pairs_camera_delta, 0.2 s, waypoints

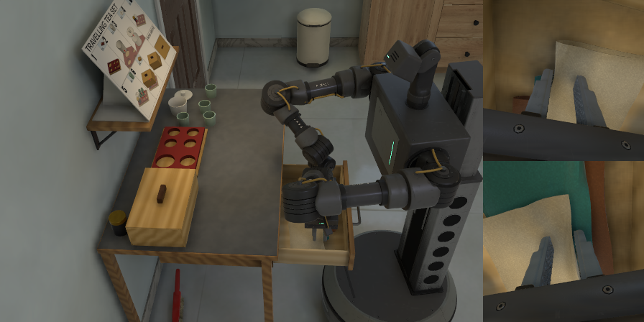R 293 160 1873, 7 73 68, 99 2 -12, 26. L 277 269 1758, 6 73 68, -99 -2 12, 26. Base. Camera 2083, -6 -73 -68

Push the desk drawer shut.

R: position x=+1 y=-1 z=+0 | L: position x=+2 y=-1 z=-1 | base forward=+0 left=+0 turn_left=+0.0
